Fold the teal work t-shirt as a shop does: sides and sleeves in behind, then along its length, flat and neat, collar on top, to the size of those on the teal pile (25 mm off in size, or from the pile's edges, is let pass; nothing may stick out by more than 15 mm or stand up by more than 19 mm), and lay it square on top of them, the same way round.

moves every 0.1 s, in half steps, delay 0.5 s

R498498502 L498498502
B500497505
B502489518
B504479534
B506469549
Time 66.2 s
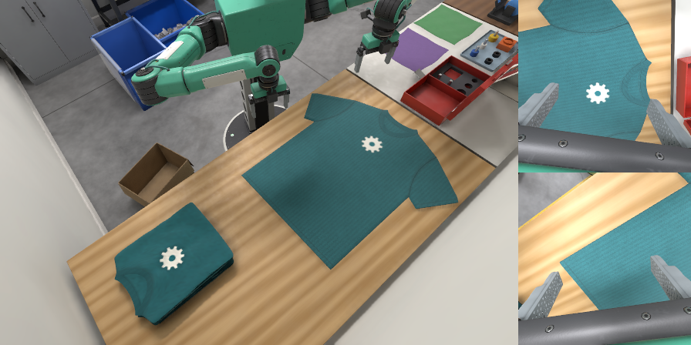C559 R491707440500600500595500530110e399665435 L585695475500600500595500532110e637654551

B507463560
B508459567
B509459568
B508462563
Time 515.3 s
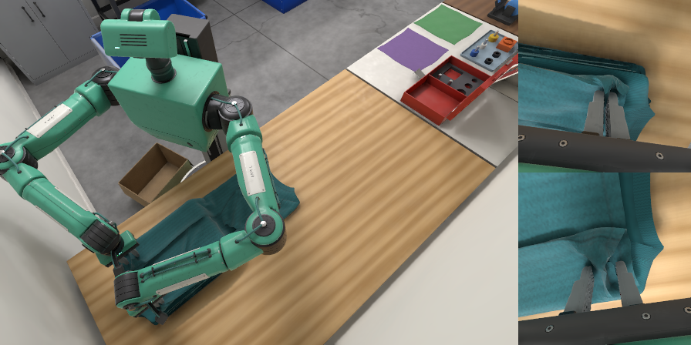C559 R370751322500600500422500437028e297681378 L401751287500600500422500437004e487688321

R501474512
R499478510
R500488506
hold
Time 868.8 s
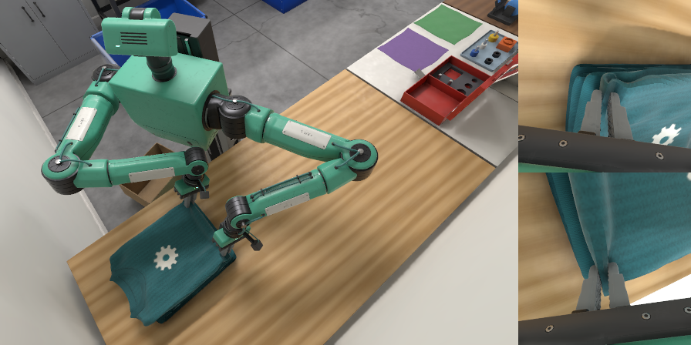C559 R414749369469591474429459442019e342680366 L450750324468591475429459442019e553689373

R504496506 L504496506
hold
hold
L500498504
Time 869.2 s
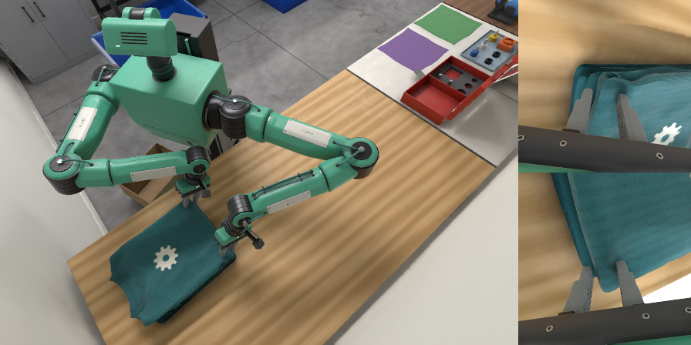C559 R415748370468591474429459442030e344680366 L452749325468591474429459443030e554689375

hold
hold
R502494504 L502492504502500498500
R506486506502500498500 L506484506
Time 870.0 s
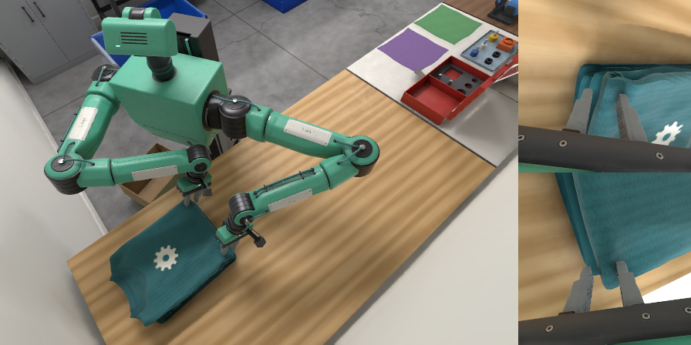C559 R416748371468591474429459442030e344680366 L453749326468591474429459443030e555689377

R506464504501500488500 L506464502505500490500
R502468502497500482540 L504466498505500488540
R498470502493498478540 L502466496505500484540
R494470502493498476540 L498466494503500484540
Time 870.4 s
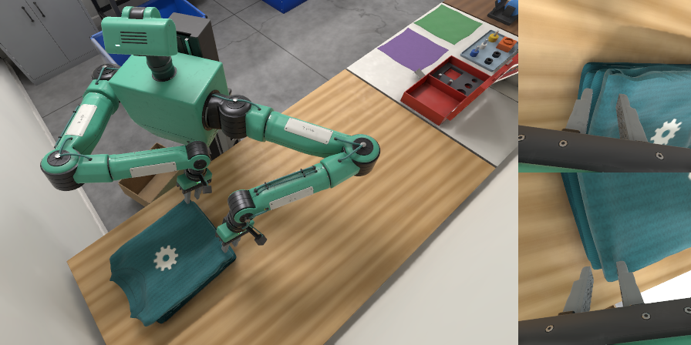C559 R418743373471593477428463441030e345675367 L455744327471593477428463441030e555689377

R490470501493498476540 L496468492503500484533
R486472499493498476527 L497470490503498484500
R484474497493498480500 L493474488503498486500
R484480497493498482500 L493478488503500488500e474478464
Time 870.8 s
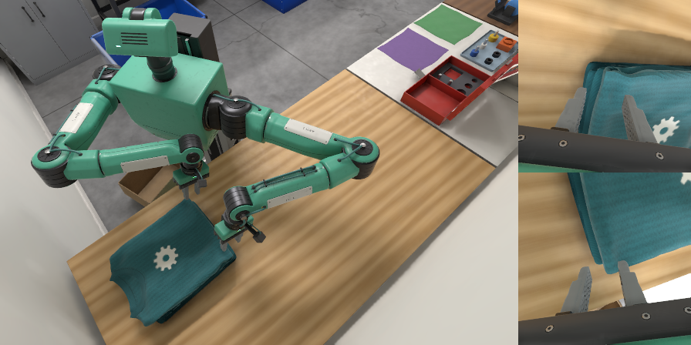C559 R419736373481595476425470441044e341672368 L456737327478596480425471440056e554688375

R486484499495498486500 L493482490503500490500
R490490501497498490500 L494486494500500494500
R494494502
hold
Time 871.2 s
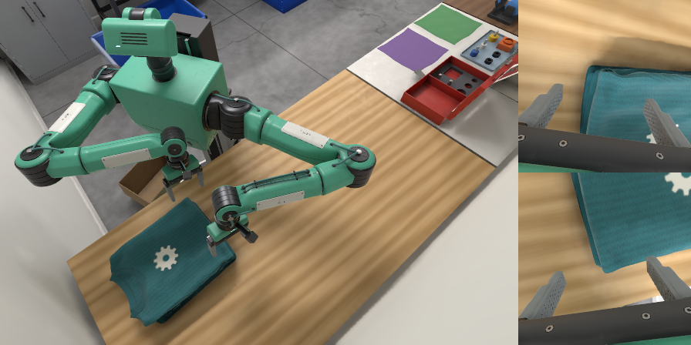C559 R417730372499596471421481441100e329672369 L456730325490598482423481439100e549685366

L500498502
hold
hold
hold
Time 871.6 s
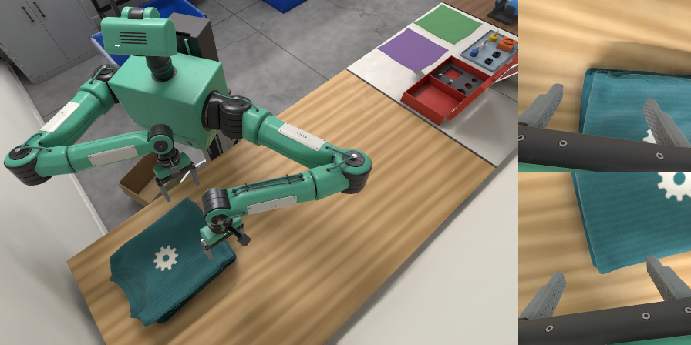C559 R414727372508594467421487441100e320673371 L454727322496599484422486439100e544681360

L498498504
hold
L498498504500500498500
hold
hold
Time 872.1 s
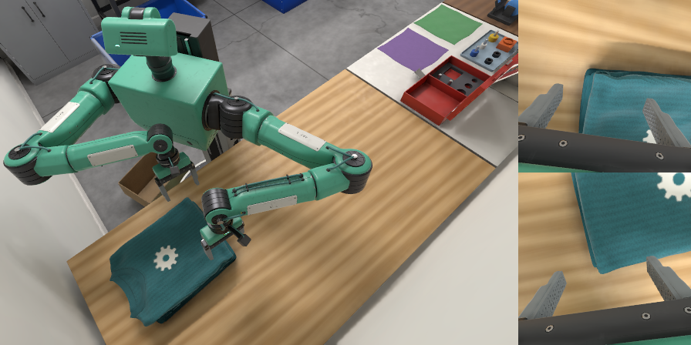C559 R414727372508594468421486441100e319673371 L454727322495599484422486439100e544681360

L500498502
R498498500500500498508 L496498500500500500508
R492498496 L490496495
R485496487500500496500 L483494489502498498500
R477494481498498494500 L477494483502498496500
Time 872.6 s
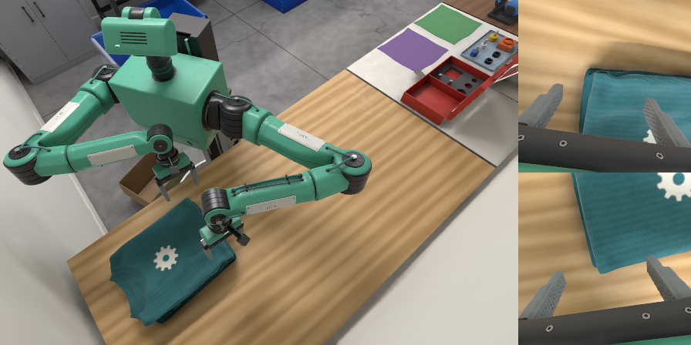C559 R414727372508594468421486441100e319673371 L454727322496599484422487439100e544681359

R471494474498498492500 L471494476502500496500
R470492470498498492500 L466492472502500496500
R468492466499498490500 L462490472504498494500
R466492466499498490500 L462490472504498494500
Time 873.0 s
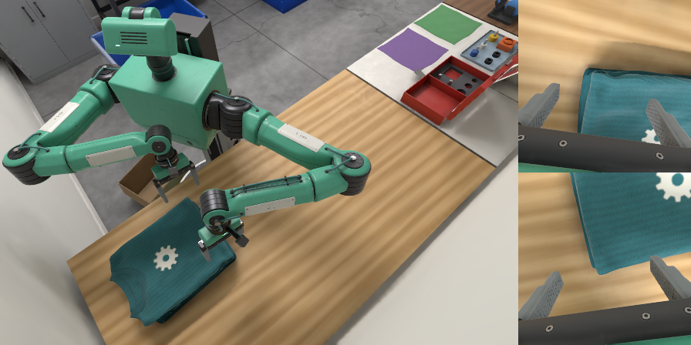C559 R413727370509594468421487441108e318674372 L453727321496599484422487439108e543681358

R466492468501498490500 L462492470504500494500
R468490468501498490500 L464492470502500494500e452480463
R468492468498498492500 L466492472502500496500
R472492472498498492500 L469490476502498496500
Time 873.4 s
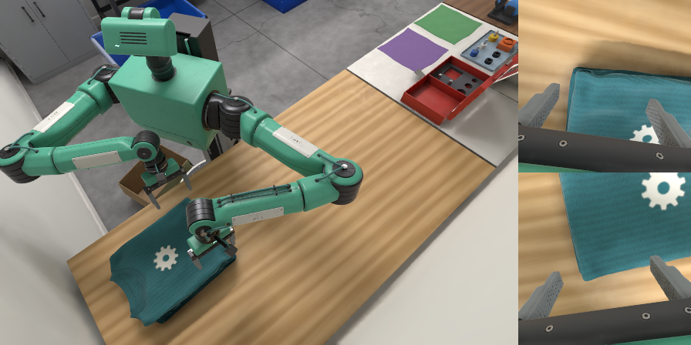C559 R407726364515593467421491440108e308676375 L447726315500599487422491438108e536678351

R477492479498498494500 L475492481502498496500
R483496485498498496500 L481494485
R490498491 L488496493
R496498498500500498500 L496496500500500500500
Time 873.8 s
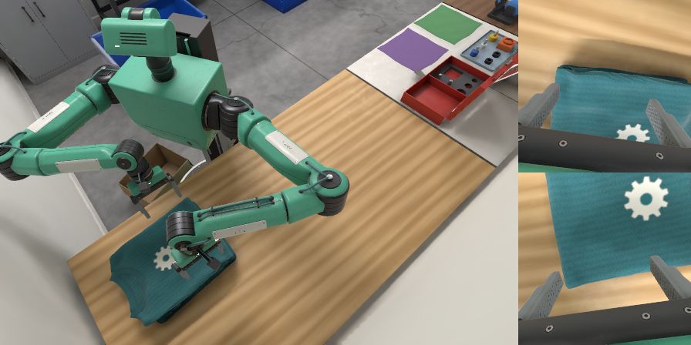C559 R400725356522592468421497438108e297680380 L439725308504599490422497437108e526675342

hold
hold
hold
R492498498 L490500497500500498500
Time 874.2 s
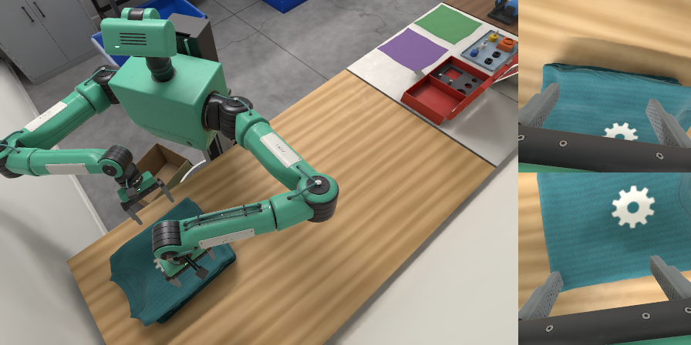C559 R395724351526591467422500437108e291683384 L434724304506599492423499436108e519673337

R484498491 L482500491
R473500482502498498500 L473500482502500498500
R465502476502498496500 L467500476502500496500
R460502472502498496500 L460502472502500496500
R456500467502498496500 L454502467504500496500
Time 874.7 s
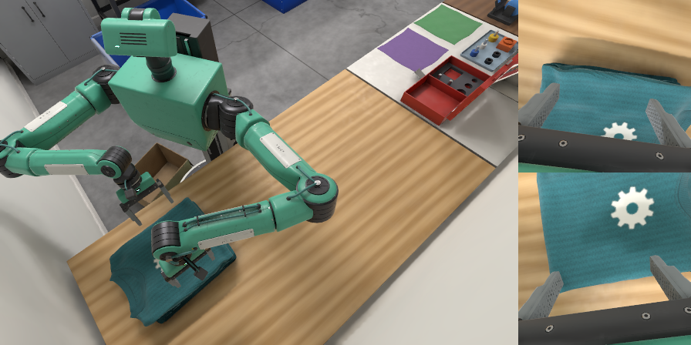C559 R395724351527591467422501437108e290684385 L434723304506599492423499437108e519673337

R454500465502498496500 L452500465504500494500e438490472
R454502465502496496500 L452502465502500494500
R454502467502496496500 L452500467502500496500
R454502465502498496500 L454502467502500496500
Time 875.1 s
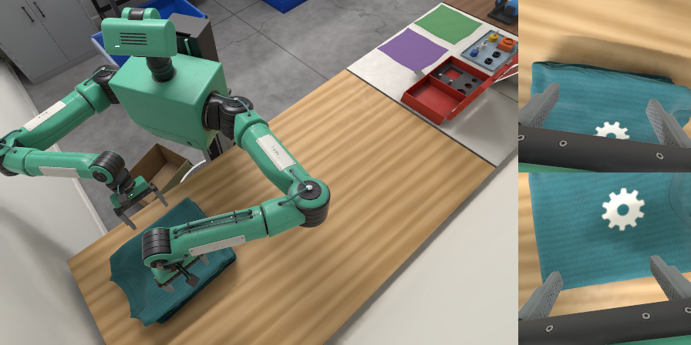C559 R390724347528591469423502437108e286685388 L429724300508599493423502437108e512672333

R452500463502498496500 L454502465502500496500
R454502465502498496500 L454502465502500496500
R458502469502498496500 L458500469502500496500
R465500474502498496500 L463500476502500496500e439498488
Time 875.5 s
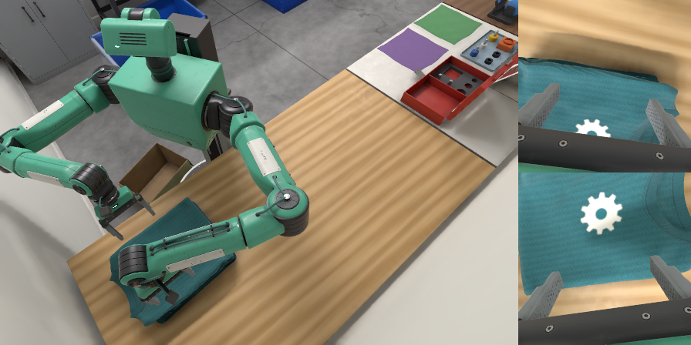C559 R381725339532590471424506435108e280688393 L419725292512599496423507437108e499671327

R473498480 L473500482
R481500489502500500500 L481498487500500498500
R492500496
R498498498500500500500 L498498500
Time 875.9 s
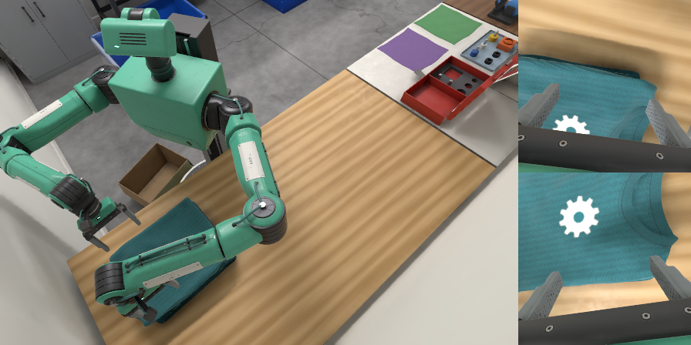C559 R370725331535590474426510434108e275691397 L409726284515599499423511437108e485671323

hold
hold
hold
hold
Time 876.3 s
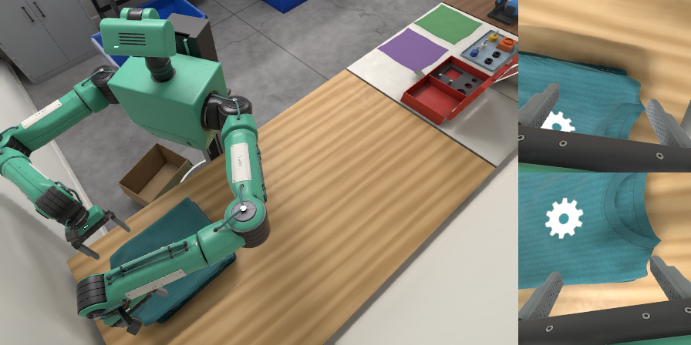C559 R364726327537590476427512433108e274693399 L403726279517598501424514437108e476671321

L502498502
L504498502
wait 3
R506502502502500502460 L498502508500500502460
R510506499504500506460 L495506516500500502460
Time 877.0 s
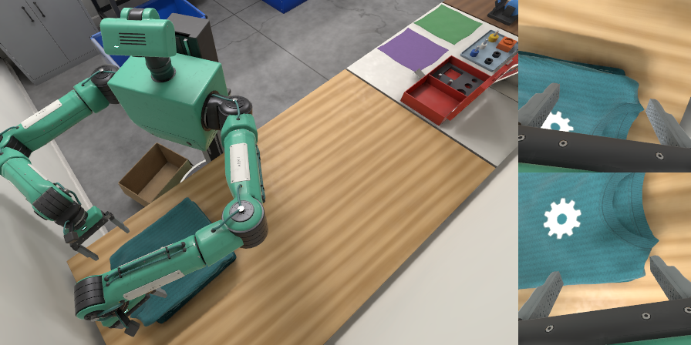C559 R364726326537590476427512433108e274693399 L402726279518598500424514437108e476671321

R516512495505500510460 L494514526500500504460
R518518495509502515460 L494520534500500508460
R522524495511502519460 L492524536499500510467
R522528495513502521500 L492528538499500510500
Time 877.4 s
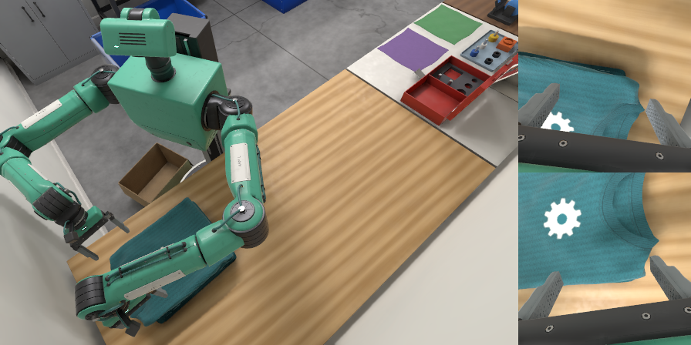C559 R364726326537590476427512433108e274693399 L403726279517598500424514437104e476671321

R518532495515502521500 L490532533501500510500
R514532497513502521500 L490534529501500510500e514514501
R510534499513502521500 L492536526500500508500e512514501
R508536500513502521500 L495534520500500508500
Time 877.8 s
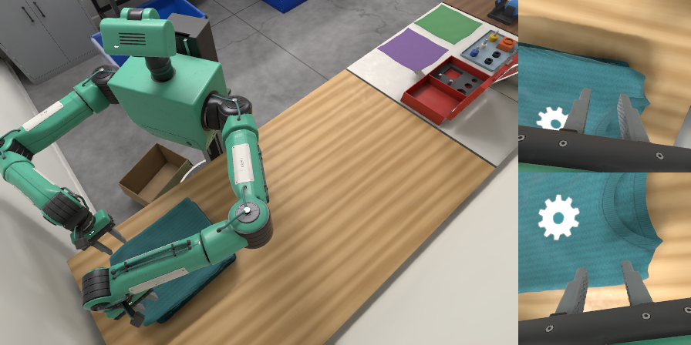C559 R367729325529594481425510434031e279691394 L401730284513599500423510437024e479673321

R504536502511502519500 L495536514500500508500
R500534504509500515500 L496536508500500508500
R498534504506500508500 L498534504
R498532502502500504500 L498530502500500502500
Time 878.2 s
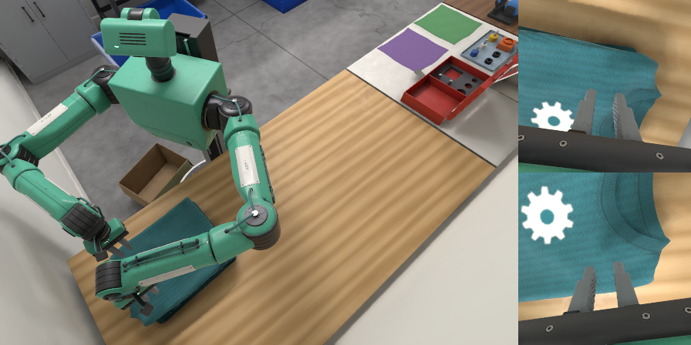C559 R371737324513599491423505436022e289688385 L399737290506600500423505437022e483676321

R498524502 L498524504
R500516504 L500516504
R500508504 L500508504
hold
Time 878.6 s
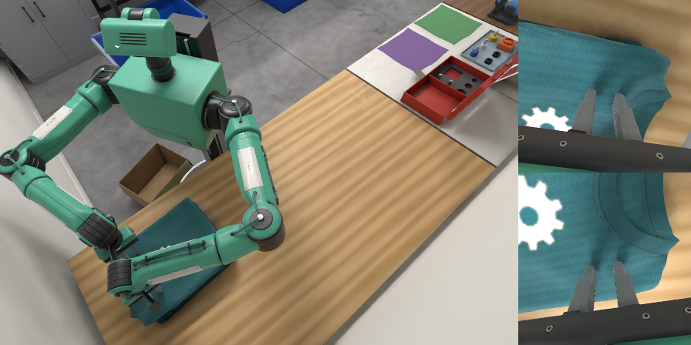C559 R372745324501600500423501437022e297689380 L399746293500600500422500437022e486681322

hold
hold
hold
R500500502 L500500502
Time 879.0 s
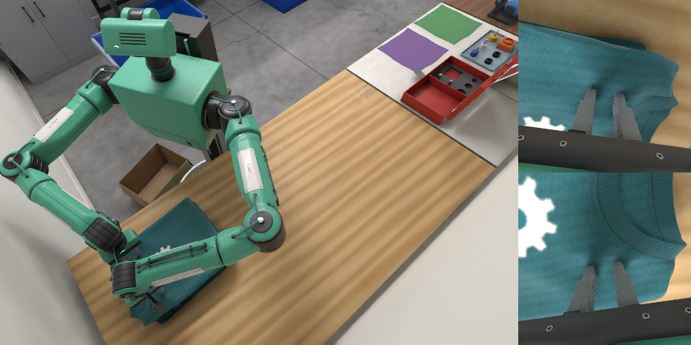C559 R372750324500600500423500437022e298691379 L398751293500600500422500437022e486684321

R500504502 L500506502
R500508502 L500512502
R500508502 L498512502
R500508502 L498512502
R500510502 L500512502
hold
R500510502 L500512502
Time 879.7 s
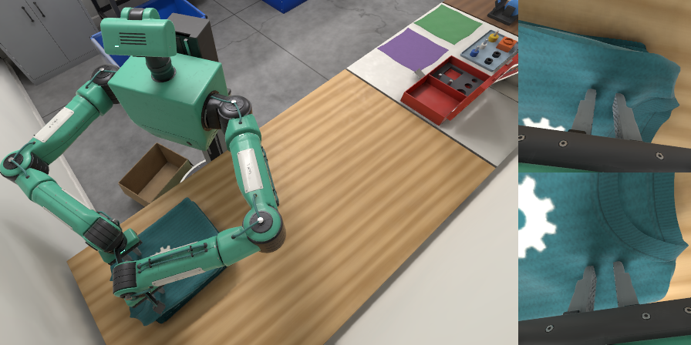C559 R372750324500600500423500437022e298692379 L398751293500600500422500437022e486684321

hold
hold
hold
hold
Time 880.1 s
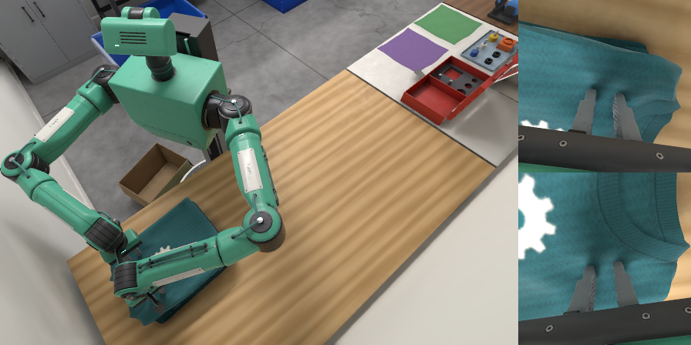C559 R372751324500600500423500437022e298692379 L398752293500600500422500437022e486685321

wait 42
R500504502 L500506502
R500496502 L500498502
R500486504 L502486502
R500474504 L502474504
R500468506500502498500 L504466504
R502466508498502498524 L508464504500500500524
R503468512496500496500 L512466503
R507472518494500496500 L520468503
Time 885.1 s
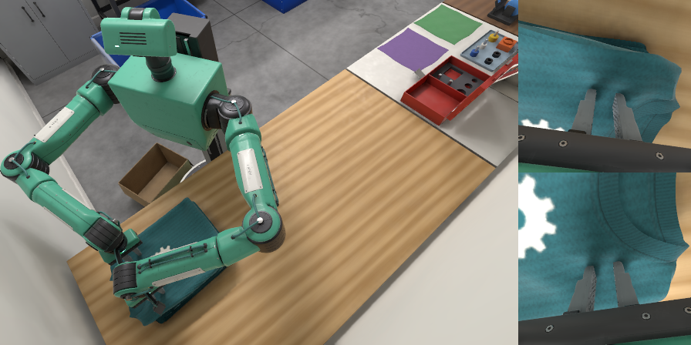C559 R372750324500600500423500437022e298692379 L398752293500600500422500437022e486685321

R509476525494500496500 L528472504
R510478531494500496500 L534476504
R512482535494500494500 L536480504e527488510
R510486533494500496500 L534484504
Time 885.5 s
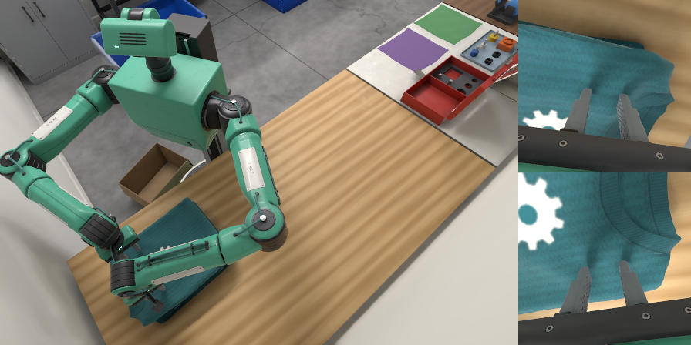C559 R373744325501600499422500437045e297689380 L400745293500600500422500437043e487682322

R508492527496500498500 L528488504
R507496518498500498500 L520494503
R503498512 L510496503
R500498506
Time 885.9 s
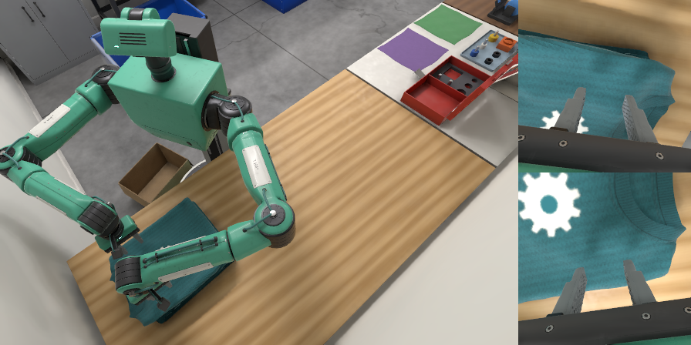C559 R375739330505600495422500437046e294687382 L406740293500600500422500437046e493680323

hold
hold
hold
R504498508 L506498506
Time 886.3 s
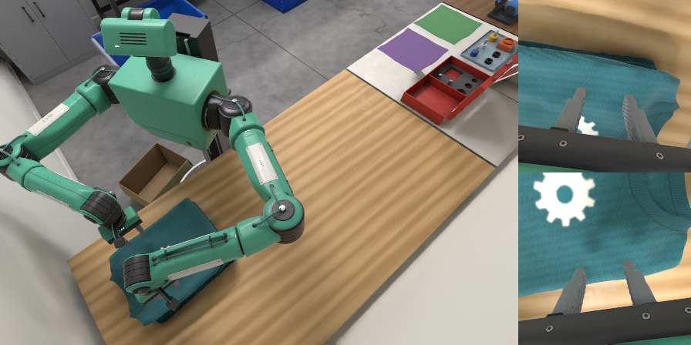C559 R377737334507599492422500437046e292687383 L412738293500600500422500437046e498679326

R507498512 L512498509
R513498521 L519498513
R516498527 L527498518
R520498531 L535496520
R524498535 L537496522
R524498537 L539498522
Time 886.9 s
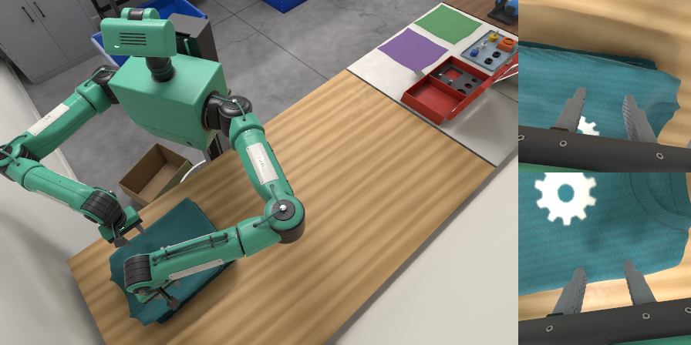C559 R377737335507599492422500437046e292687383 L412738294500600500422500437046e499679326

R524498535 L539498522
R520498533 L535496520
R518500529 L529496518
R513500523 L521498515
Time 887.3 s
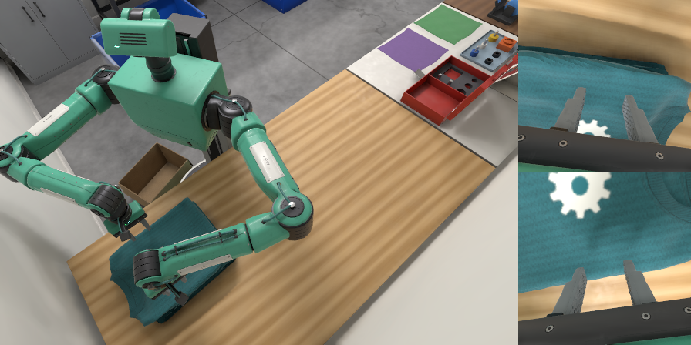C559 R380737340507599492422500437046e293686383 L418737297500600500422500437046e505679328

R509498517 L515498511
R505498510
L502498504
hold
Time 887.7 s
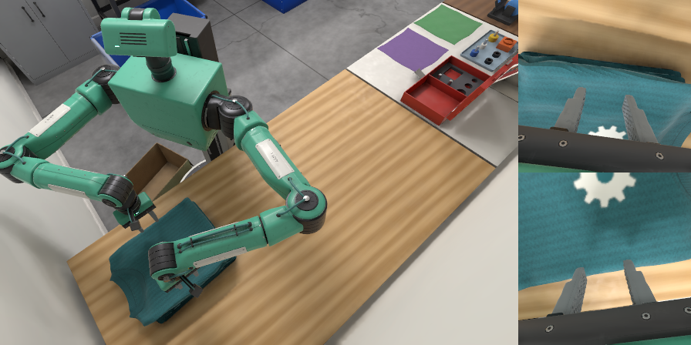C559 R386737347506599492422500437046e295686381 L426737301500600500422500437046e513680332

hold
R504498508 L508498508
R509500513 L517498517e512496509
R519500519502498502500 L529500524e525496517
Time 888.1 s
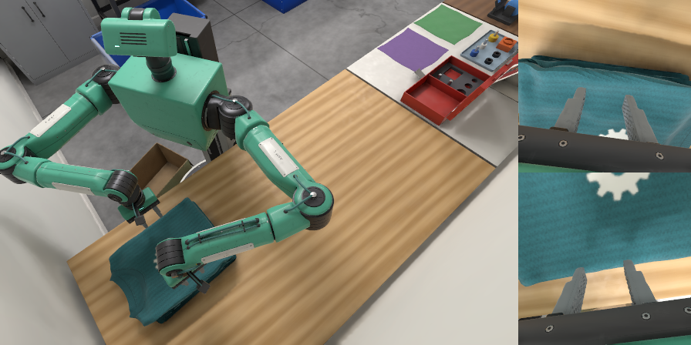C559 R388737350507599492422500437046e296686381 L430737303500600500422500437046e517680334

R523502523504498504500 L534504530
R525506525506500506500 L538510532
R525510525506500504500 L536512530
R519512523506500504500 L531514526498500498500
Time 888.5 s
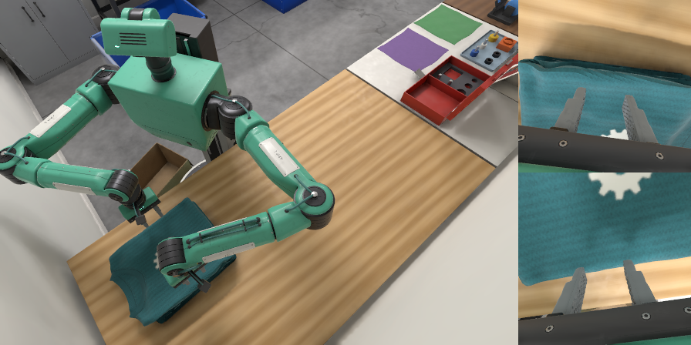C559 R389737351507599492422500437046e296686380 L431737304500600500422500437046e518681335

R511516519506500504500 L521518519
R505520510506500504500 L509524513
R502526506 L502528506
R500532504 L500532502
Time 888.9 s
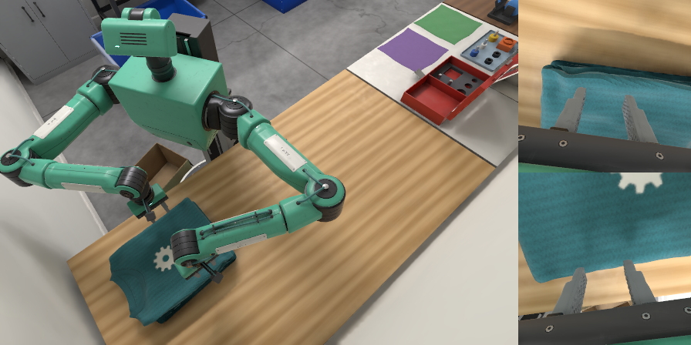C559 R394738355503600495423500437046e301686378 L439739310500600500422500437046e525681340

R498534504 L500534502
R498530502 L500528504
R500520502 L500520504
R500510502 L500510502
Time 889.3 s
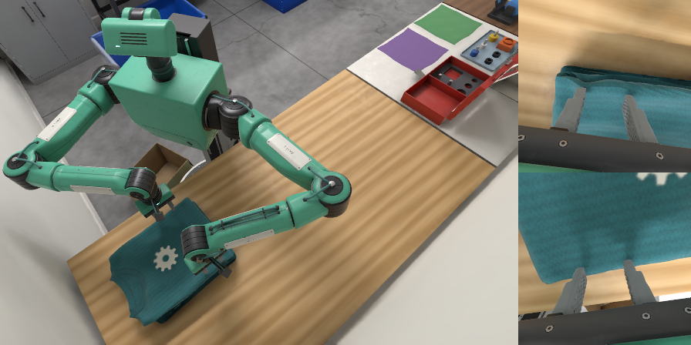C559 R397742358500600500423500437046e305687375 L443744313501600499422500437046e529683344

hold
hold
hold
L498500502
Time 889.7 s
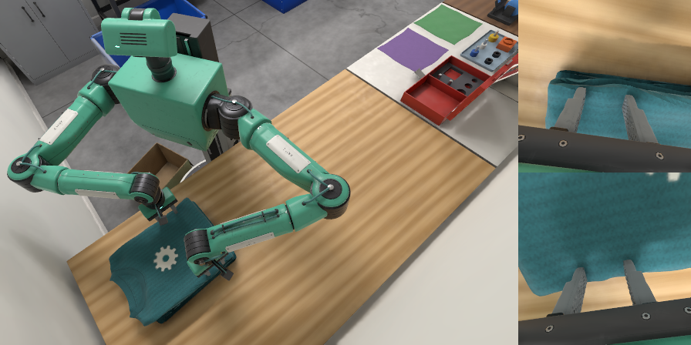C559 R397749358500600500423500437046e305691375 L443751313501600500422500437046e529685343

R500504502 L498504502
R500506502 L500506502
R498506502 L500506502
R498506502 L500508502
R500506502
R500508502 L500508502
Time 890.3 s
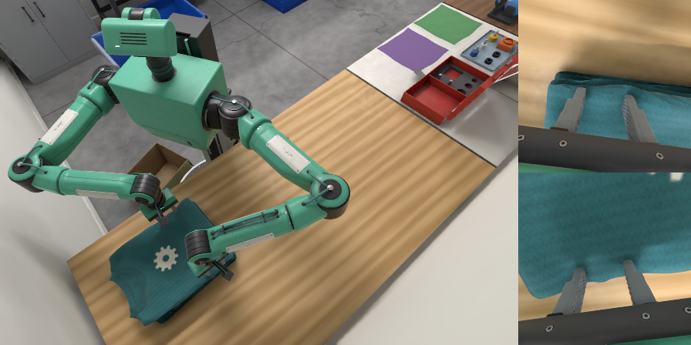C559 R397750358500600500423500437046e306692375 L443752313501600500422500437046e529686343

L500510502
hold
hold
R500500500 L500500502
R500490500 L500490502
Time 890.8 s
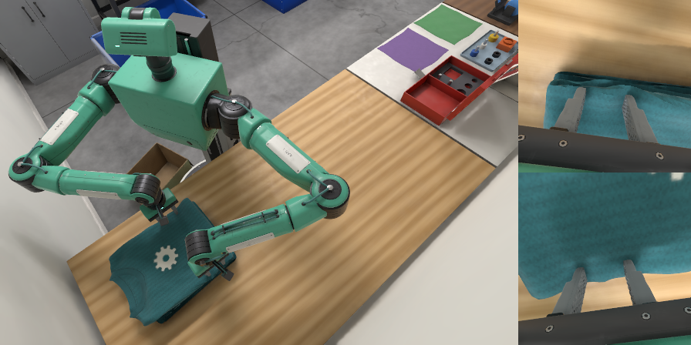C559 R397751358500600499423500437046e306693375 L443752313500600499422500437046e529686343

R500476502 L500476504
R502466502 L502464504500500502500
R506468504500500500500 L502466508
R512478505 L503476512
R524488507 L507486520
R537494512 L510492531
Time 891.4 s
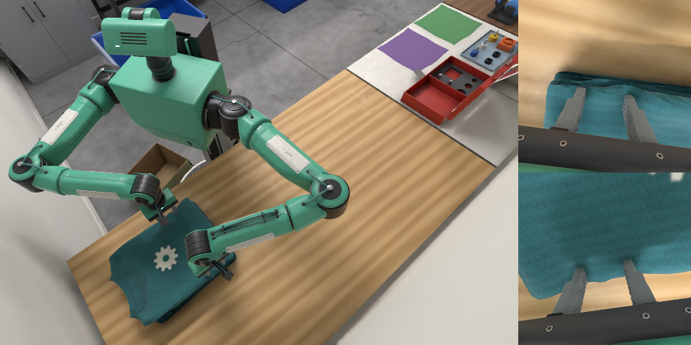C559 R397750358500600500423500437046e306692375 L443751313501600500422500437046e529686343

R551496519 L514494541
R559496521 L515496547
R561496522 L515496547
R557498521500502500500 L513496545
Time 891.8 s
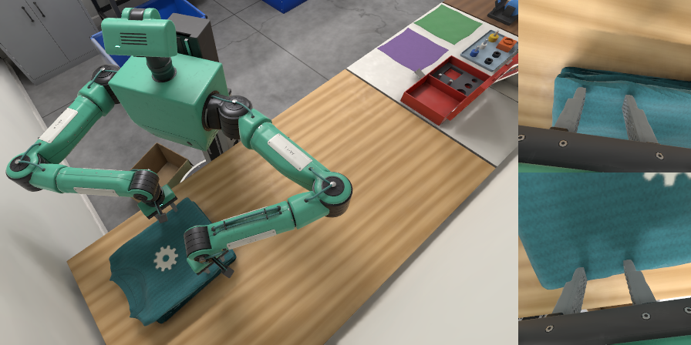C559 R398744358500600500423500437046e307689375 L443745314500600500422500437046e531685345

R547498519 L510498539
R533500514500500500500 L508500531e511496513
R518508509 L503506518
R506516504 L500516508
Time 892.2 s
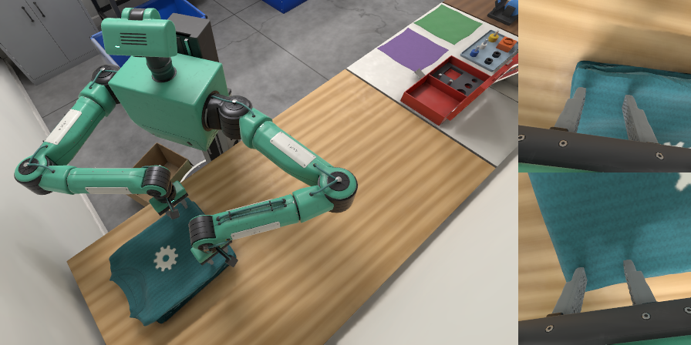C559 R409743361500600500423500437046e316688371 L446744321500600500422499437046e535685348

R500528502 L500530502
R500534502 L500536500
R500532504 L500532502
R498522504 L500524504
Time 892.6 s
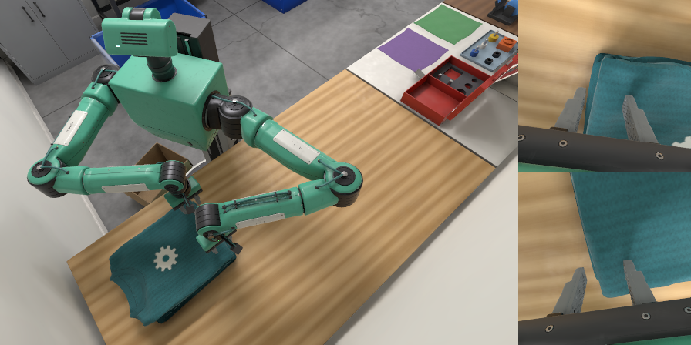C559 R419743365500600500422500437046e327688368 L449744329500600500422499437046e538685352

R498512502 L498512504
hold
L500508502502500498500
hold
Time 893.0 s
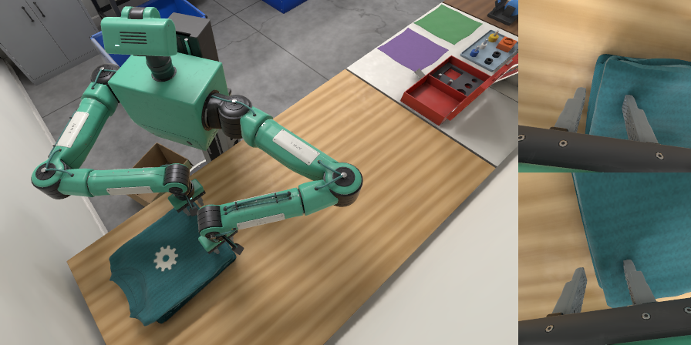C559 R420749365500600500422500437046e328691368 L449750330500600500422500437046e539687352

hold
R498504502 L500506504
R498502502 L500504504
L500502502
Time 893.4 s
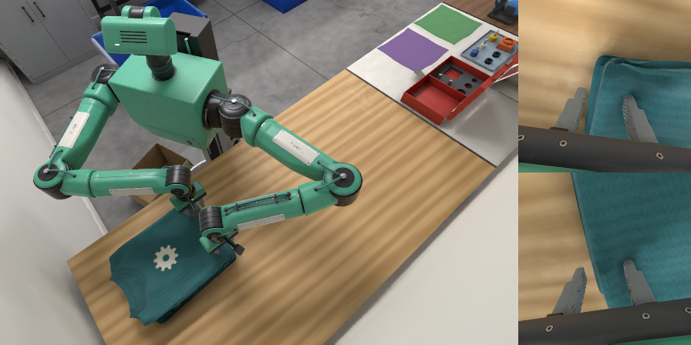C559 R420751365499600500422499437046e328692368 L449752330499600499422499437046e539687352

R498502502
hold
hold
hold
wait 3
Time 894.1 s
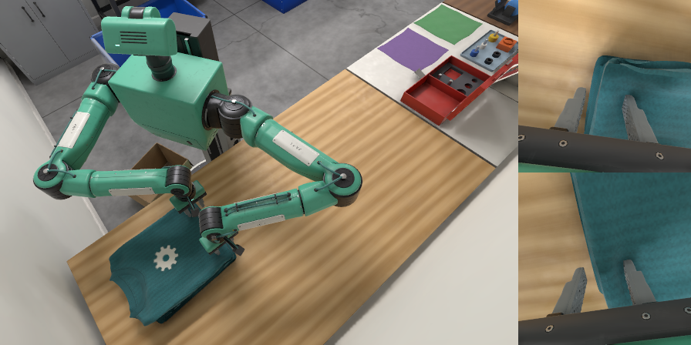C559 R420751365499600500422499437046e328692368 L449752330499600500422499437046e539687352

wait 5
R498502502500500500495 L500502504502500498495
R496502502498500502500 L498502502500500500500
R496504502496500506495 L498504500498500504495
R496502500493500510500 L498502502496500506500
R496502500493500510495 L498502502496500506495
R494502500496500506500 L496502500496500504500
R494500500498500502492 L496500500498500500495
R494498500 L494500500
